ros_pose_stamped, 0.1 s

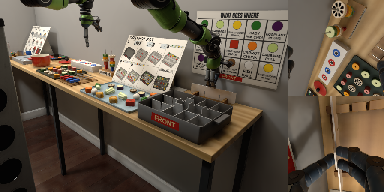R 661 -452 77, 17 -4 -98, -96 22 -18, 0, tips 0 -8 144, 12 8 146, -12 8 146. L 706 293 252, 53 10 -84, -84 -5 -54, 126, tips 0 75 145, 12 -74 147, -12 -74 147. Base. Camera -344 -616 369, 83 44 -35, 47 -88 1
right_pose: {position: {x: 0.6610, y: -0.4519, z: 0.0774}, orientation: {x: -0.620, y: 0.780, z: -0.068, w: 0.057}}
right_gripper: {position: 0.0000}
right_thumb: {thumb_x: 0.0000, thumb_y: -0.0077, thumb_z: 0.1444}
right_index: {index_x: 0.0115, index_y: 0.0078, index_z: 0.1458}
right_middle: {middle_x: -0.0115, middle_y: 0.0077, middle_z: 0.1458}
left_pose: {position: {x: 0.7057, y: 0.2932, z: 0.2519}, orientation: {x: -0.703, y: 0.653, z: -0.168, w: 0.227}}
left_gripper: {position: 0.1261}
left_thumb: {thumb_x: 0.0000, thumb_y: 0.0752, thumb_z: 0.1454}
left_index: {index_x: 0.0115, index_y: -0.0741, index_z: 0.1465}
left_middle: {middle_x: -0.0115, middle_y: -0.0741, middle_z: 0.1465}
base: {forward: 0.0000, left: 0.0000, turn_left: 0.000}

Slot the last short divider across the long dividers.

right_pose: {position: {x: 0.6533, y: -0.4514, z: 0.0921}, orientation: {x: -0.618, y: 0.785, z: -0.021, w: 0.017}}
right_thumb: {thumb_x: 0.0000, thumb_y: 0.0032, thumb_z: 0.1394}
right_index: {index_x: 0.0115, index_y: -0.0001, index_z: 0.1426}
right_middle: {middle_x: -0.0115, middle_y: 0.0004, middle_z: 0.1427}
left_pose: {position: {x: 0.7053, y: 0.2933, z: 0.2520}, orientation: {x: -0.703, y: 0.652, z: -0.169, w: 0.227}}
base: {forward: -0.0001, left: 0.0000, turn_left: 0.000}
